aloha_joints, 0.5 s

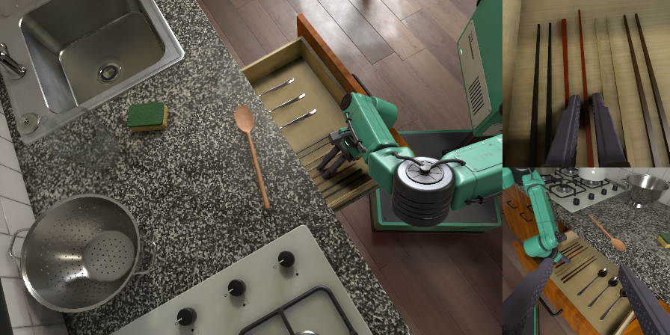R joints 57 64 -9 89 -57 97 -40, 406 -210 417, 27 84 -48, 96 -29 3, 80. L joints 103 29 -124 112 -125 78 124, 440 135 15, 52 30 -80, 50 -86 0, 15. Torso joints 612. Camera 484 466 970, 15 -33 -93, -99 -4 -15
[1.803, 0.499, -2.166, 1.962, -2.175, 1.355, 2.156, 0.19, 0.991, 1.118, -0.160, 1.558, -0.998, 1.697, -0.706, 1.00, 0.612]

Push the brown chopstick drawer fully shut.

[1.870, 0.508, -2.085, 2.033, -2.058, 1.429, 2.139, 0.19, 0.990, 1.119, -0.158, 1.558, -0.997, 1.697, -0.707, 1.00, 0.612]
